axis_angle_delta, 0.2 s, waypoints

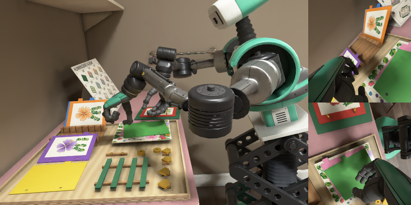R 474 72 103, 61 50 -62, -47 -40 -79, 17, tips 15 31 125, 21 63 126, 4 63 125, -13 63 121, -27 65 109. L 556 189 80, 4 0 -100, -99 11 -4, 18, tips 17 -23 106, 17 -70 108, 6 -43 74, -10 -40 66, -22 -39 59. Base. Camera 247 1006 385, 20 -94 -26, -98 -19 -7

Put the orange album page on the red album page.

right position: 0.0 0.0 -0.1; rotation: -0.52 -0.64 0.56 0.3; gripper: 1.7; thumb: 0.0 0.0 -0.1; index: 0.0 0.0 -0.1; middle: 0.1 0.0 0.0; ring: 0.0 0.0 0.0; little: 0.0 0.0 0.0
left position: -0.1 0.0 0.0; rotation: -0.46 0.88 -0.12 0.1; gripper: 1.8; thumb: 0.0 0.1 0.0; index: 0.1 0.0 0.0; middle: 0.0 0.0 0.0; ring: 0.0 0.0 0.0; little: 0.0 0.0 -0.1
base: 2.3 0.5 1.2
